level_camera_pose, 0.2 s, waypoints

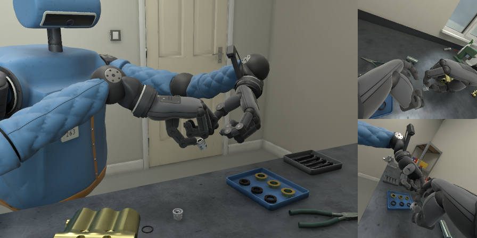R 47 231 651, 43 89 16, 90 -42 -6, 3, tips 17 32 108, 25 57 109, 6 45 64, -14 42 57. L 82 220 676, -77 58 -28, -47 -20 86, 13, tips 17 -26 108, 26 -67 109, 6 -44 75, -13 -40 66. Camera 365, 0 27 96, 100 0 0
R512558413543589516590458494003t500500500i500500500m500500500r500500500 L521555419423558472453480586013t500500500i500500500m500500500r500500500

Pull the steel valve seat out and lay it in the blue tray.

R515554416554581520584446490000t501507497i499494496r500500501 L518556418423558471453480586013r500500499
